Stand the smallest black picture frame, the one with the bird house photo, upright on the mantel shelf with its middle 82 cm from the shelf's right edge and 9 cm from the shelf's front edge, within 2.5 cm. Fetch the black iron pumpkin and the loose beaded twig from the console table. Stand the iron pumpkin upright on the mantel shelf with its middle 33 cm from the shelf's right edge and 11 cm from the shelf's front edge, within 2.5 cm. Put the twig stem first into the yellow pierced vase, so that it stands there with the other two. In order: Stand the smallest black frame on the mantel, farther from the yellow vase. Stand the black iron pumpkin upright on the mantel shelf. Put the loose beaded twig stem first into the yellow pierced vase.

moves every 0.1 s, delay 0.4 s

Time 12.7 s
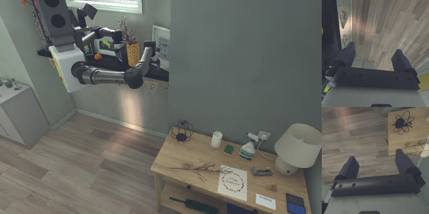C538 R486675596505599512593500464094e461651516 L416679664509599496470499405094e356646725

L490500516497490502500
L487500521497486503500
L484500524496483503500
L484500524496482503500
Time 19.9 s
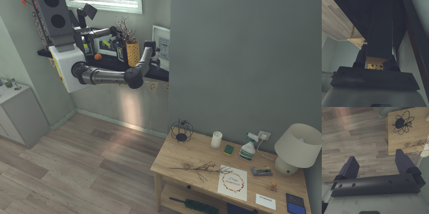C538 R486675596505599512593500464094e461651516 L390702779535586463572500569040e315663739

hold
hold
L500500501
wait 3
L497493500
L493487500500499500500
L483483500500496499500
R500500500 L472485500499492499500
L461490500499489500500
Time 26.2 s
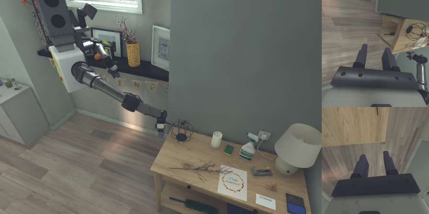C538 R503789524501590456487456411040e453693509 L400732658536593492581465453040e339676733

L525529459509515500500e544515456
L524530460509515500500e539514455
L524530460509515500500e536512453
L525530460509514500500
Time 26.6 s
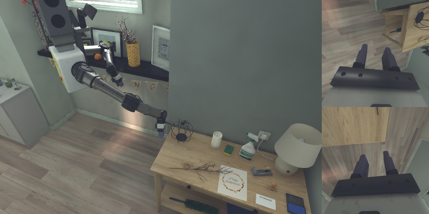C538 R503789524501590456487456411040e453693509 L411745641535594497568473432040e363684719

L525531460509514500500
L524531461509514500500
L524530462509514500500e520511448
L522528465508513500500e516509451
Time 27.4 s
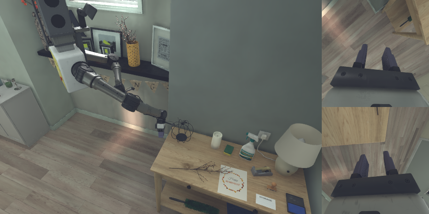C538 R503789524501590456487456411040e453693509 L432771607535593508533495406040e391696677

hold
hold
hold
hold
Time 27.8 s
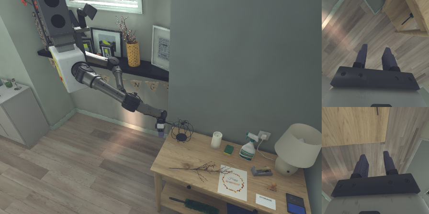C538 R503789524501590456487456411040e453693509 L436776600536593510526500403040e393699665

B503496501
B508489501
R502499500 L502500500 B514480501
B519472502
B524464503
B529458503
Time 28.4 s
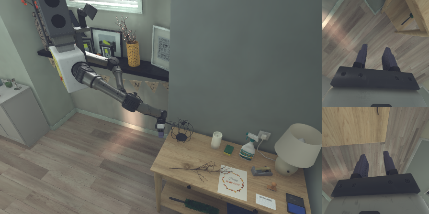C538 R504790524501590456487456411040e454693509 L436776600536593510526500403040e394699665

B533452503
B535447504
B537444504
B538443504
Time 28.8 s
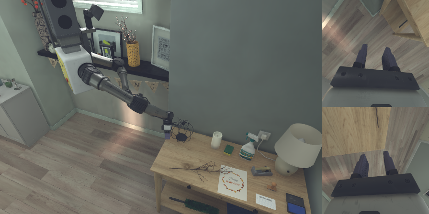C538 R518790519501590456488456411040e466693505 L451776595536593510527500404040e406699660

B538442504
B538442504
B537443504
B535446504
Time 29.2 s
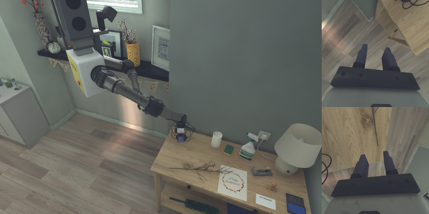C538 R545789510501590456488456411040e492693496 L476776585536593510528500404040e429699651

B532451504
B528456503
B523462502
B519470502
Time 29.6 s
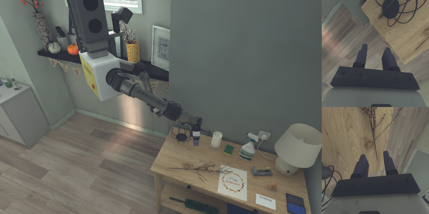C538 R573789501502590456489456411040e520693486 L503776575536593511529500404040e455699640

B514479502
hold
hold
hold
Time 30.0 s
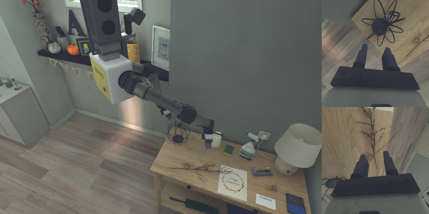C538 R593789494502590456490456411040e541693478 L523776567535593511530500404040e476699632

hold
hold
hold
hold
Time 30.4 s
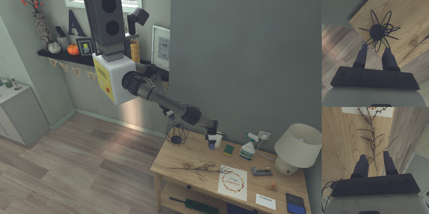C538 R596790493502590456490456410040e548693476 L526776567535593511530500405040e482699630

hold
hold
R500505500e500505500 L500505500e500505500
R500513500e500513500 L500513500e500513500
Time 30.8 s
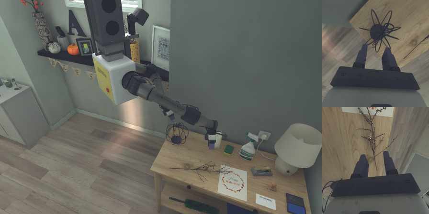C538 R597789493502590456490456410040e547693476 L526776567535593511530500405040e481699630

R499521500e500521501 L499521500e500521500
R499525500e500524502 L499525500e499524499
R500525500e500524502 L500525500e499523499
R500522501e500522501 L500522500e500521499
R501516500e500517498 L500516500e501518501
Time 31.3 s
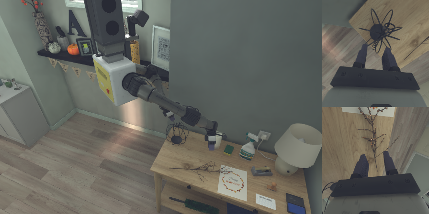C538 R597793493502590456490456411040e547696476 L526780567535593511530500405040e481701630

R500508500e501510497 L500508500e501511502
hold
hold
hold
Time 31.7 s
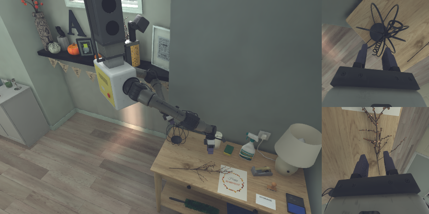C538 R597803493502590456491456410040e547706477 L526790567535593511530500405040e481711629

hold
R501505494500500500496 L494503497
R502510488 L489506494
R501517482 L485512489
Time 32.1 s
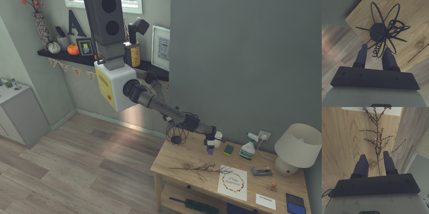C538 R597804493503590456490456411040e548708476 L526791567535593511530500405040e481714630

R502521480 L486515486
R502521482 L490515486
R502518487 L495513487
R501516491 L500515490e494515489
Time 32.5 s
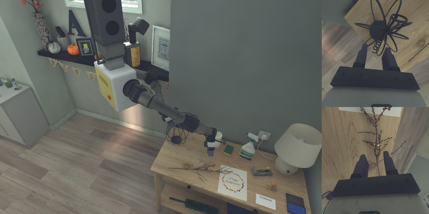C538 R597807490502590456490456411037e547709476 L523793565535593511530500405040e481715629

R500516492 L502518493e491520490
R500515492 L503519497e491518492
R500513494 L505517499
R501507496 L506515501
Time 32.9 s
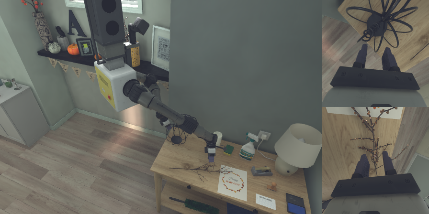C538 R598816483502590456491456411036e546715478 L520799559535593511530500405040e480720624

L505513502
L503507501
L501502501
R500500500
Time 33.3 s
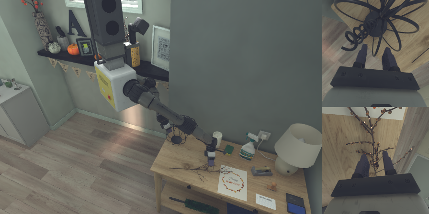C538 R598821480502590456491456411036e544720481 L521806558535593511530500405040e476727620

R500500500500501500464 L500500500500501500460
hold
hold
hold
hold
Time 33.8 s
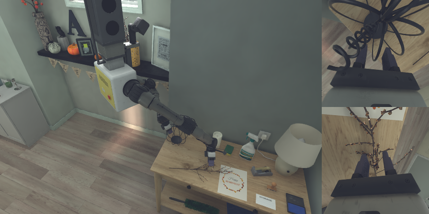C538 R598822480502590456490456411036e544720482 L522809558535593511530500405040e476728619

hold
hold
hold
hold
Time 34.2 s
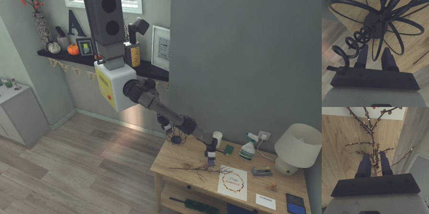C538 R598822480502590456490456411021e544720482 L523809558535593511529500404032e476728619

hold
hold
hold
hold
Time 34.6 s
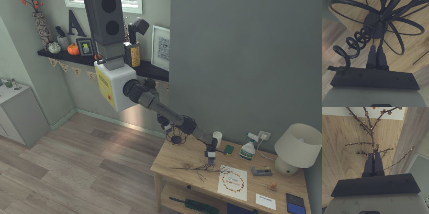C538 R598822480502590456490456411003e544720482 L523809558535593511529500404004e476728619

hold
L500501499
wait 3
R499492500 L496493498
R497481501 L491483496
R497466501501499500500 L486468494500499499500
R496455501501499499500 L479459495500497498500
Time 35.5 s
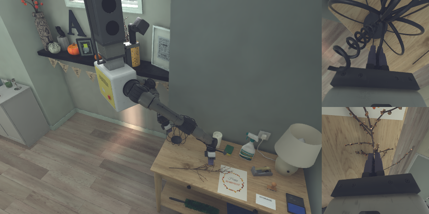C538 R598822480502590456490456411003e544720482 L523809558536593511529500404004e476728619

R495449500502498498500 L467462503500493498500
R494447499504496497500 L457472513500489499500e497495523
R494446498506493496500 L452484523501485500500e491502526
R495445497508491494500 L451491527501484500500e485509527
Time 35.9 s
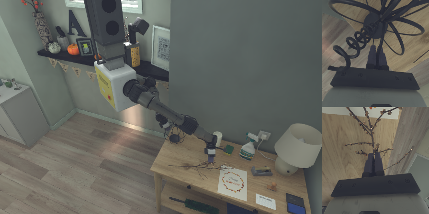C538 R597811480503590457490457410003e545713475 L517800557534593511530500405004e477726622

R496448495510490492500 L450495529500483499500e481513527
R497452494511489491500 L451493530500483499500e480512528
R498455494511488491500 L456487534501484500500e480507530
R498457494511488491500 L462480537501485500500e480501533
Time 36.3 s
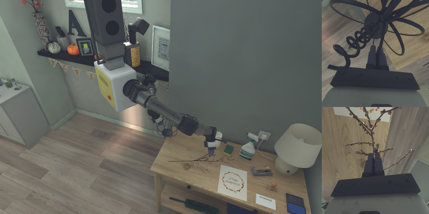C538 R594789480512592463495464407003e541697458 L499790563532593517547500412004e475724631

R498458495512488490500 L471473541501486499500e488486536
R497459495512488490500 L478467542501488499500e495473536
R497458496511488490500 L487462542501490499500e494469537
R497457497511488491500 L493459541501491499500e489469538
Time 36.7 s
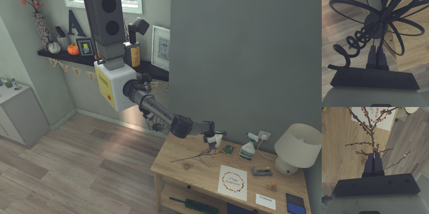C538 R593769477528594481507478403003e529684442 L480786576527593524566500425004e467729644

R494456499511487491500 L498457541501493499500e486467537
R491454502511487490500 L503456539501494499500e485464535
R488452505510488490500 L507455538502495499500e484462534
R486450508510488490500 L509455537502496499500e487451529
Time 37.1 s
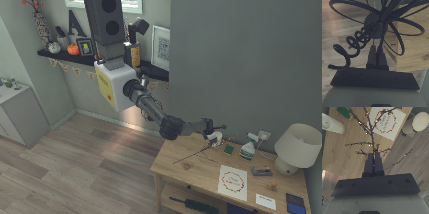C538 R591751476543590503522492403003e515675430 L472773593523593528578500437004e463720659

R483449511510488489500 L511455537501497499500e485442528
R481449513510488489500e464498490 L512455536501498499500e480444526
R479449515510489490500e466503492 L512455535502497499500e475455522
R479449516510489490500e470506493 L512455534502497499500e473462521
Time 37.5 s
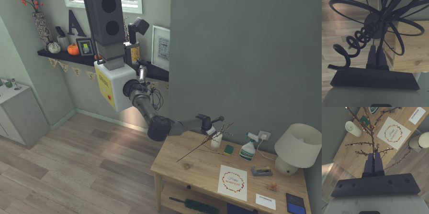C538 R587731477553581525539502408003e499669423 L473754609520593530583500444004e456706675

R478450517509489490500e474508495 L512455535502497498500e468465518
R477451519508489491500e477510496 L512455536501497498500e468466515
R475452520508489491500e482513497 L512455536501497499500e468467512
R475452521508490491500e486515498 L511455536502497499500
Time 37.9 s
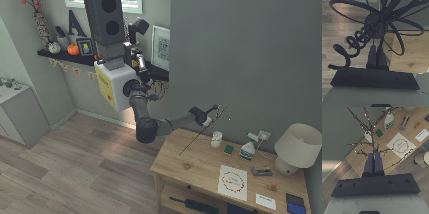C538 R579709482559567545555507417003e484667419 L478736624518593531585501447004e447684686

R475453521507490490500 L508458539
R475454522507490491500 L505461542502499499500
R474454523507491491500 L501466546501499499500
R474454523507491491500 L497470549
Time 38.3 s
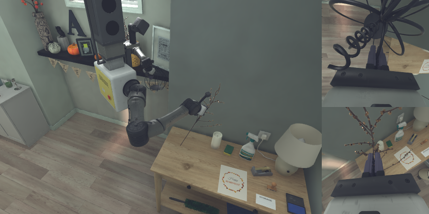C538 R568688490559553561568508427003e474671417 L483717639517594531587500451004e433670693

R473454523507491491500e507511500 L491478551502500499500
R473454523507491491500e514509502 L487485552502502499500
R472455524506491491500e517505502 L483492553502503499500
R472456524506492491500e519501502 L480497553501503499500
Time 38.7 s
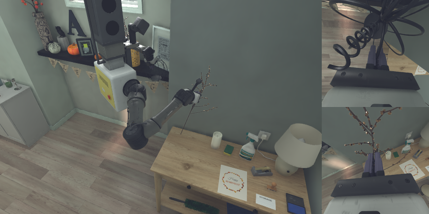C538 R557668499557538573578504437003e471676417 L484702657517593531588500452004e418662697

R472456525507492491500 L478500552501503500500
R472457525507492492500 L476503551502503500500
R472456525506492492500 L476503551502503499500
R472457526505492492500 L476504551501504499500
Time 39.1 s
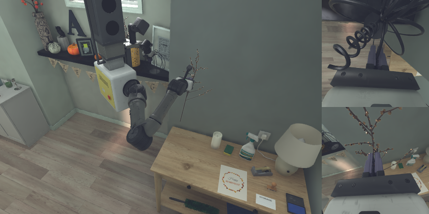C538 R546649509551524583585498448003e475679417 L478697679519593531586500449004e399664699

R472457526506492492500 L477503549501504500500
R472458525506492492500e548489516 L479503545502503500500
R474462523505493492500e555490523 L485502533502502499500
R477466521504494493500e564492533 L490501522
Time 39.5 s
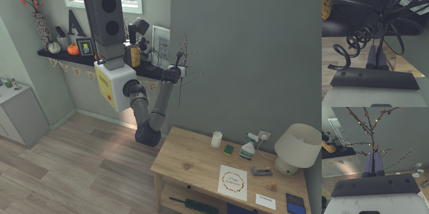C538 R534630520543511589590492457003e486676419 L468699701520593530583500445004e381669698

R481472517504495495500e567496542 L495499512501501499500
R486478513504496496500e562498546 L498499506
R491486508
R496494504501499499500
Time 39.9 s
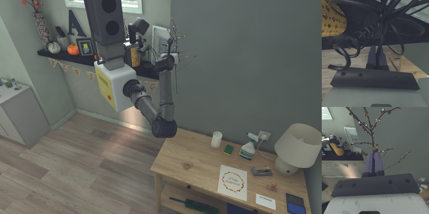C538 R522614530534500594593484466003e506670426 L460701718522593530581500441004e371672696

L500498500502500499500
hold
hold
L500503500
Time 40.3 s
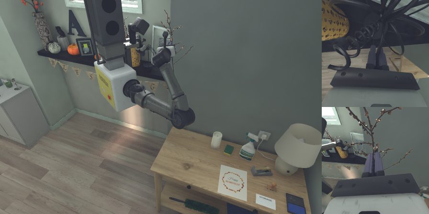C538 R517605535530495595593481470003e530669443 L459701720522593529580500441004e369672696

L500507501
L499510501
L499510501
L499510501
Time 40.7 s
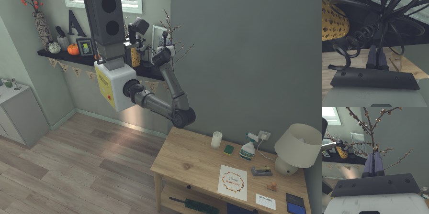C538 R517605535529495595593481470003e531669444 L459701720522593530580500441004e369672696

L500510501501500500530
L500506501
hold
hold
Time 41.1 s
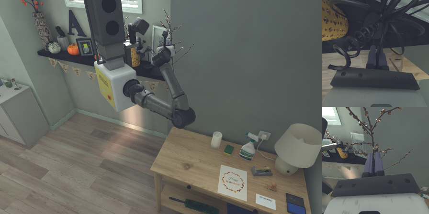C538 R517606535529495595593481470003e531669444 L459706720522593530580500441004e369673695

hold
hold
hold
hold
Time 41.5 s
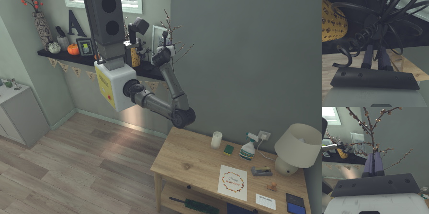C538 R517605535530495595593481470003e531668443 L459708721522593531580501441022e368674695

L498493497
L496484494
L492472490
L487466485
L477471477
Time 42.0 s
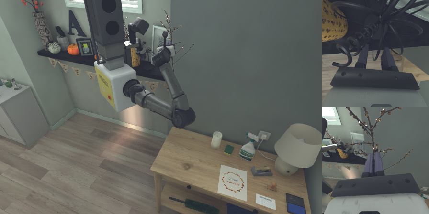C538 R517606535530495595593480470003e531669443 L459708721522592531580501441034e368674695

L469480471
L463487468
L461492467
L462494467
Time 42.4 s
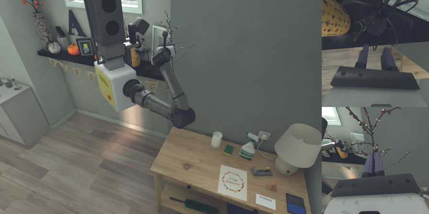C538 R517606535529495595593480470003e531669443 L456698716522592531580501441034e366672694

L465495469
L473496477499500500500
L481498485
L490499492
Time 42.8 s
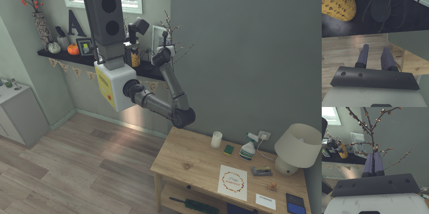C538 R517606535529495595593481470003e531669443 L441691704522592531580501441034e353673689

hold
hold
hold
B498502503
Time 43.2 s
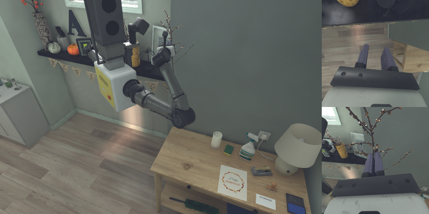C538 R517606535530495595593481470003e531669443 L429690694523592531580500441034e342676682

B495508511
R500500500 B490517522
B485525534
B480534545
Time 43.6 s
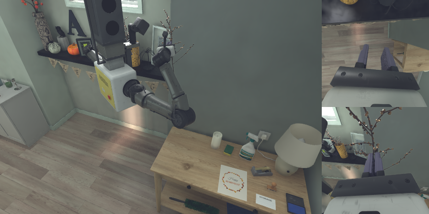C538 R517606535530495595593480470003e531669443 L428690693522592531580500441034e342676681

B477542555
B475550563
B475557569
B476562574
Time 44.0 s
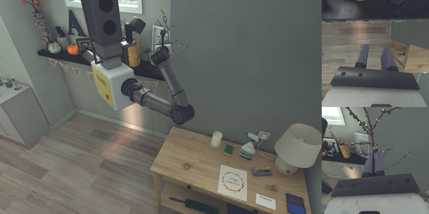C538 R511605543524495597595480476003e531669453 L414690696521593532584500445034e328676679

B478565577
B482567577
B486567575
B490564571
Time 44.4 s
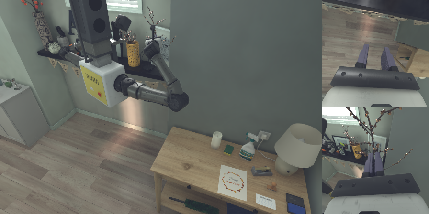C538 R491605569506495600598480493003e526669484 L368690701515592535592500461034e286676670

B495558566
B498551559
B500544551
B502535541
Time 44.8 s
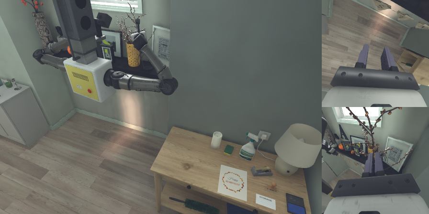C538 R460605601484495599597480515003e514668526 L310690703506592538599500483034e238676654

B502525530
B501514517
hold
hold
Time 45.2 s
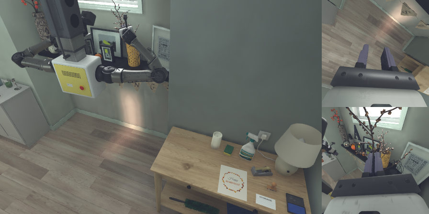C538 R433606626466495594593481532003e499668561 L267690699500592538600500501034e205676638

hold
hold
hold
hold
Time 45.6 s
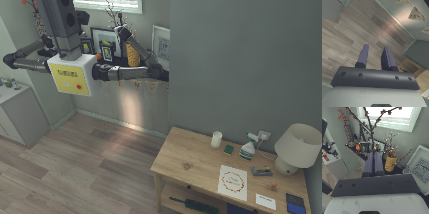C538 R424606634461495592591481538003e494669573 L254689697497592538600500507034e195676632

R504499507500499500500
R509498515501498500500
R516497527501497500500
R522496535501496500500
